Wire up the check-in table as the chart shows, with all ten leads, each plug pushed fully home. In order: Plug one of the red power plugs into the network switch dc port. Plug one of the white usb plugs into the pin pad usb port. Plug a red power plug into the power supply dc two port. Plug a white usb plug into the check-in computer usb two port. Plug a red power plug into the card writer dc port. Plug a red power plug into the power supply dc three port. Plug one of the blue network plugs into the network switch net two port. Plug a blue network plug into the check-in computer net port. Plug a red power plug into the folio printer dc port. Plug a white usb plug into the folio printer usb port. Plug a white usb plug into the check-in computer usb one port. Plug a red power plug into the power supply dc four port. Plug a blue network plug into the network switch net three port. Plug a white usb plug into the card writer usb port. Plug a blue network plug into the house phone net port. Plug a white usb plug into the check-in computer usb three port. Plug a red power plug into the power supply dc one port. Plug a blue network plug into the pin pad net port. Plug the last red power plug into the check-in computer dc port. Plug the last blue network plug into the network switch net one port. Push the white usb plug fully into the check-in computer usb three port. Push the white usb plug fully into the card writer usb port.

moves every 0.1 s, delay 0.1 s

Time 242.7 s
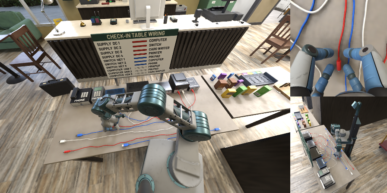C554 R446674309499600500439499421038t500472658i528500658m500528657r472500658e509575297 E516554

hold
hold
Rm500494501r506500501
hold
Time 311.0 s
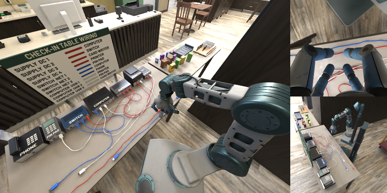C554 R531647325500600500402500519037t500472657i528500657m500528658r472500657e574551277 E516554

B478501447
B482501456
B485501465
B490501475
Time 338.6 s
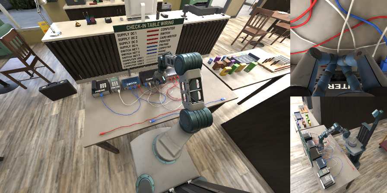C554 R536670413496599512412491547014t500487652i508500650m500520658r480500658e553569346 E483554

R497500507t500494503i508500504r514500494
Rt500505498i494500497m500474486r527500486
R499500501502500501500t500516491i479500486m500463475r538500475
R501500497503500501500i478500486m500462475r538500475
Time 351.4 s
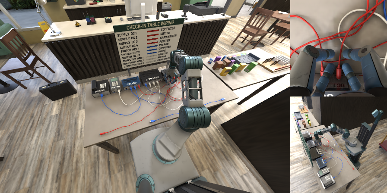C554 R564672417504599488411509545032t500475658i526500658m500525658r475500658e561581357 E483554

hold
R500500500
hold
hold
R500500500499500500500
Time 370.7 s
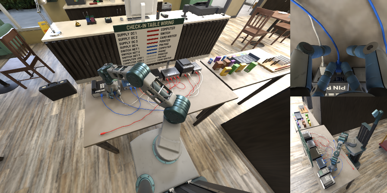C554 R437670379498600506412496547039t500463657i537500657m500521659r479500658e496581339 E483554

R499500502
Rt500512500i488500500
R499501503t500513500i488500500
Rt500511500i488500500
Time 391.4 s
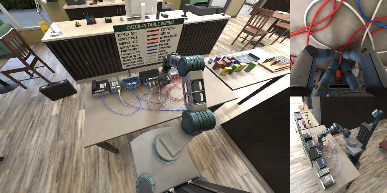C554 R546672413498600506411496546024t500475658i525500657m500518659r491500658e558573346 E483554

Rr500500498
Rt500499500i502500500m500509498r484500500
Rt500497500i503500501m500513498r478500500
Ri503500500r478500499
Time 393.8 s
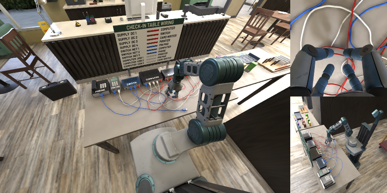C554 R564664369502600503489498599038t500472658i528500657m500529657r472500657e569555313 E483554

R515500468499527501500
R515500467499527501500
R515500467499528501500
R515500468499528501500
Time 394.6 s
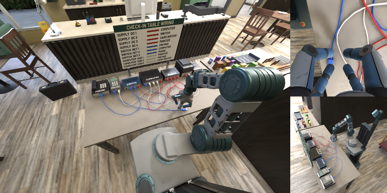C554 R575664345500600501558499582038t500472658i528500657m500529657r472500657e575549292 E483554

R505500491499508500500
R502500497500503500500
hold
R500500500
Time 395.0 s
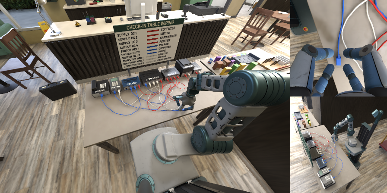C554 R576664343500600500564500577038t500472658i528500657m500529657r472500657e575549290 E483554

R500501500t500494500i506500500m500506500r494500500
R503509500t500491500i510500500m500509500r491500500
R505518501500500499500t500492500
R505521501
R504519500500500499500
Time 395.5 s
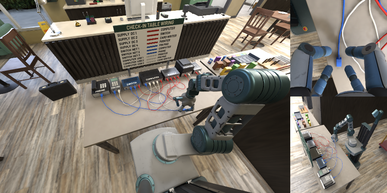C554 R578670343501600500564499577055t500463658i537500657m500537657r464500657e575551295 E483554

R502514500e501507509
R501510500
R500506500
hold
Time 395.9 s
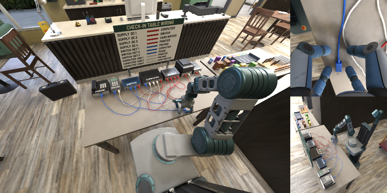C554 R579675343502600500564499577056t500463658i538500657m500537657r463500657e576553299 E483554

hold
hold
Rm500494501r507500501
Rr506500501
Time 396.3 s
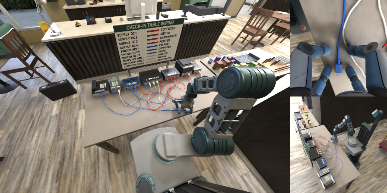C554 R578675343501600500564499577055t500463658i537500657m500537658r464500658e576553299 E483554

Rr506500501
Rm500494501r506500501
Rm500494501r506500501
Rm500494501r507500500
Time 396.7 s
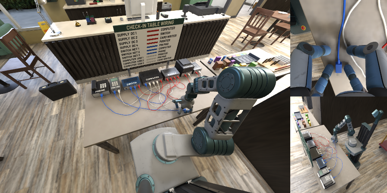C554 R578675343501600500564499577048t500463658i537500657m500529659r472500659e576553299 E483554

Rm500492500r507500500
Rm500491498r508500499
Rm500491498r509500498
Rm500490497r509500497
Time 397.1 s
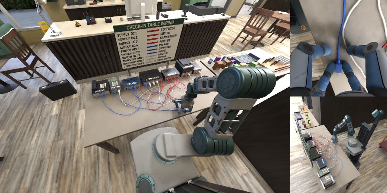C554 R578675343502600500564499577041t500463658i537500657m500523659r478500659e576553299 E483554

Rm500489497r512500496
Rm500488495r513500494
R500499499m500487494r513500494
R500496500r513500494
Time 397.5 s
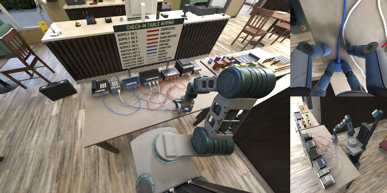C554 R578675343502600500564499577040t500463658i537500657m500521659r480500659e576553298 E483554

R500491500m500487494r513500494
R499485501
R498480500500498500500
R495475501500495500500
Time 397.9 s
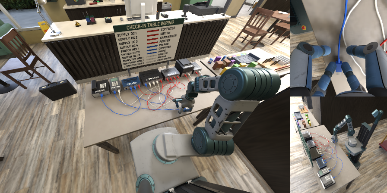C554 R578670343501600500564499577040t500463658i537500657m500521659r480500659e575551294 E483554

R492472502500491500500
R488468502500488500500
R485464503499486500500
R479461505499484500500
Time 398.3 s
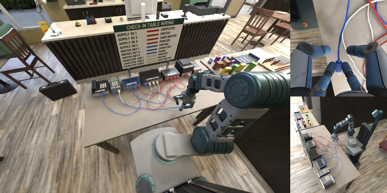C554 R574657343501600501552498585040t500463658i537500657m500521659r480500659e574548285 E483554

R471462507500482500500
R460470510500480500500
R450480513499479500500
R442491516499478500500
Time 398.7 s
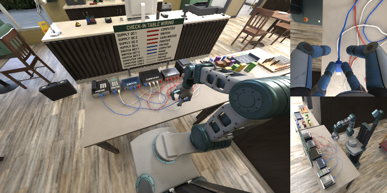C554 R560643347501600502527498596040t500463658i537500657m500521659r480500659e573547284 E483554

R439499516500477500500
R439503516500477500500
R439504516500477500500
R439505517500477500500
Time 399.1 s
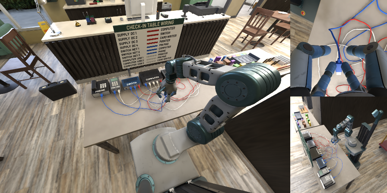C554 R532643355502600501489499599040t500463658i537500657m500521659r480500659e565548298 E483554

R439505517500477501500
R440506517500477501500e467510531
R441508516500477501500
R443513516501477501500
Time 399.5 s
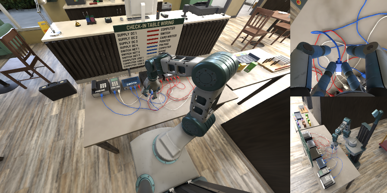C554 R506645362501600501457500590040t500463658i537500657m500521659r480500659e550552313 E483554

R443519517501477501500
R445525516501477500500
R449529515501477501500
R453530515500479501500
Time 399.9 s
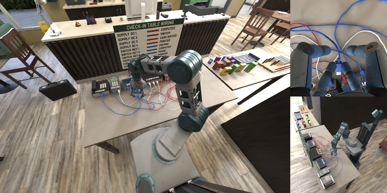C554 R485654368501600501432500573040t500463658i537500657m500521659r480500659e532559326 E483554

R459528514500481501500
R466526515501483501500
R474522517501486501500
R484516521501491501500
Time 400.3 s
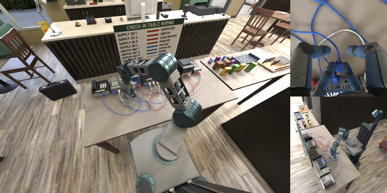C554 R467666375500600501413500550040t500463658i537500657m500521659r480500659e518567335 E483554

R491511523501495501500e489516515
R495507519e494513511
R497505514
R498502508
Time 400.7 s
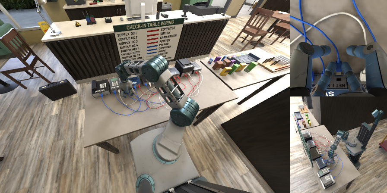C554 R464670383499600501411499546040t500463658i537500657m500521659r480500659e514573340 E483554

hold
hold
hold
R498500504
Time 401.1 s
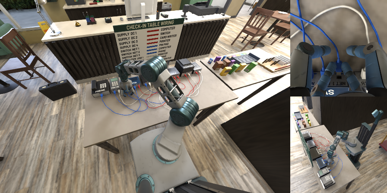C554 R464670384499600502411499546040t500463658i537500657m500521659r480500659e514573340 E483554

R497500508500499500500
R497500508
R499500506
R499500503503500501500
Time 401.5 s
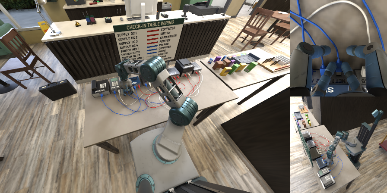C554 R463670386499600502411499545040t500463658i537500657m500521659r480500659e512574342 E483554

R499500502505500501500
R499500501508500502500
R500501501509500503500
R500500501506500502500
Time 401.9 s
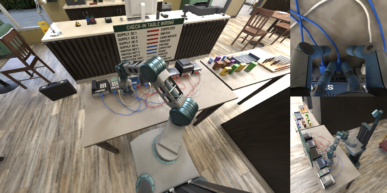C554 R463670387497599510411493545040t500463658i537500657m500521659r480500659e514572339 E483554

R500499501
hold
hold
R500500501t500506500i495500501m500496499r503500499
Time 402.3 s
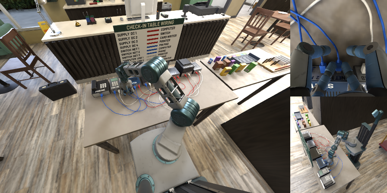C554 R463670388496599513411491544040t500463658i537500657m500521659r480500659e514572338 E483554

R499500502t500512500i489500501
Rt500512500i488500500
R499500502t500513500i487500499m500496498
R500500502t500513500i486500499
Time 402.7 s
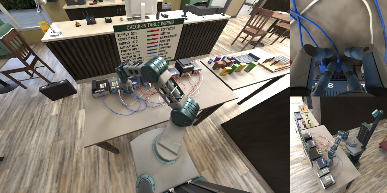C554 R463670388496599513411491544029t500474658i527500658m500522660r479500659e514572338 E483554

R500500502t500501499i496500498m500490496r508500496
R499500502t500504495i489500493m500479490r519500490
R499500503t500515491i476500486m500463481r536500481
Rt500522488i469500481m500456473r543500473
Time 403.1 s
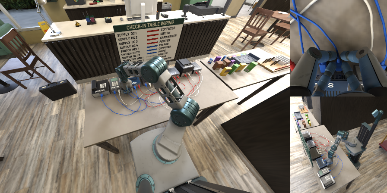C554 R462670388496599513411491544019t500482655i516500654m500521659r480500658e513572339 E483554

R499500503i477500486m500457472
R499500504501501501500t500513493i482500488m500457471
R498500505r542500471
R498500506502500501500t500513492
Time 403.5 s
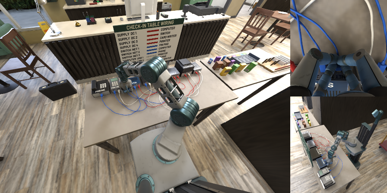C554 R462671389496599513411490545011t500489653i507500650m500520660r481500660e513572339 E483554

R498500508503500501500t500512492i483500488r542500472
R497500509503500501500t500507496i490500493m500464478r535500479
R497500510503500501500t500501499i498500499m500473486r527500486
R497500508t500508495i489500493m500464478r536500478
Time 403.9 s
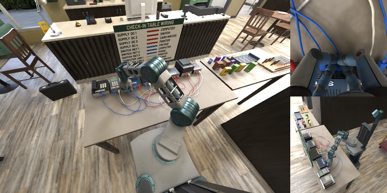C554 R462671390495599516411489544012t500489653i507500651m500520660r481500660e513573339 E483554

R498500508t500512493i484500489m500459473r541500473
R499500503502501502500t500513492i482500488m500457471r542500472
R501500499503501502500t500513492i481500487r542500471
R501500498t500508496i485500490m500460474r539500475
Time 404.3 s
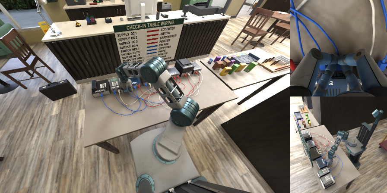C554 R462671390494598518411486544009t500492651i507500651m500520660r481500660e514572337 E483554

hold
Rt500508495
Ri486500491m500461475
Rt500508495i486500491m500462476r538500476
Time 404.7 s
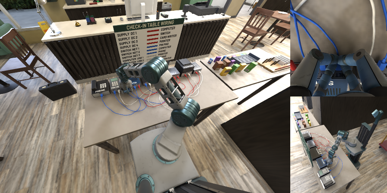C554 R462671389494598519411486544010t500491652i506500651m500520660r481500660e514572337 E483554

R501500499501500500500t500502498i494500496m500471483r528500483
Rt500490503i509500503m500492493r508500493
R501500498502500501500t500483505i520500507m500506497r493500497
R501500498503500501500t500482505i521500507m500508497r492500497
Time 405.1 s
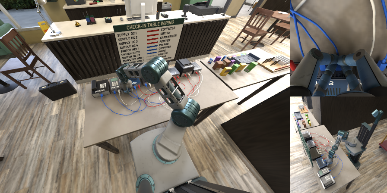C554 R462671389494598520411485544016t500486653i509500651m500521660r479500659e515571336 E483554

R501498497503500501500t500486504m500508498r492500499
R501496496502500501500t500495501
R502491494501500500500t500499500m500502500r498500500
R504486490t500502499m500499500
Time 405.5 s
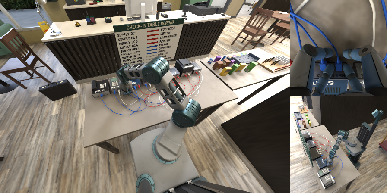C554 R463670388492597523412482543040t500470658i527500657m500529657r471500657e516569333 E483554

R508486481498500499500r501500500
R514489472496500499500t500501500
R520489463495500498500e520486480
R524485457495500498500e526483475
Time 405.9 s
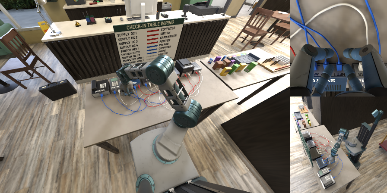C554 R467664379493598520411485544037t500472657i528500657m500528657r472500657e523564327 E483554

R527479454495500498500e530480472
R529475454494500498500
R530472455493500498500
R529471455493500498500
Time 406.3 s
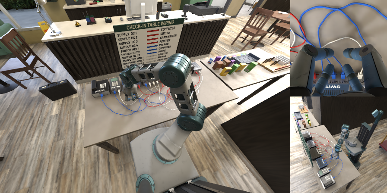C554 R480654357496599512411490545037t500472657i528500657m500528657r472500657e536555315 E483554

R529470456494500497500
R528471457494500497500
R526474461494500498500
R523478466494500498500
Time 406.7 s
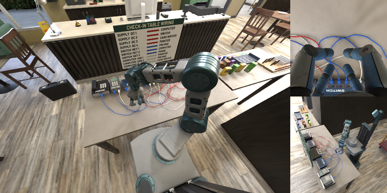C554 R491643341498600506411495545037t500472657i528500657m500528657r472500657e552549304 E483554

R518482472495500498500
R513486479496500498500
R508492488
R503497496
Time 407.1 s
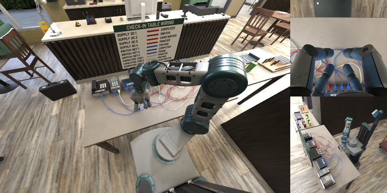C554 R498636329500600501411499546037t500472657i528500657m500528657r472500657e559547299 E483554

hold
hold
hold
R507509494500497500500
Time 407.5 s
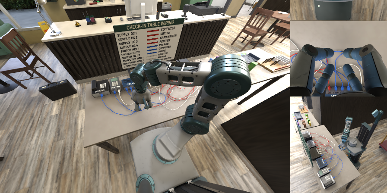C554 R498636329500600500411500546037t500472657i528500657m500528657r472500657e559547299 E483554

R515519487500492500500
R522528480500488500500
R526533476500486500500
R527534475500485500500
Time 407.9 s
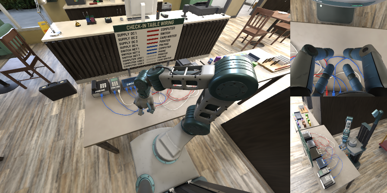C554 R505645323500600500406500534037t500472657i528500657m500528657r472500657e564547295 E483554

R526531477500486500500
R522527481499489500500
R517521485499491500500
R509511492e501500495
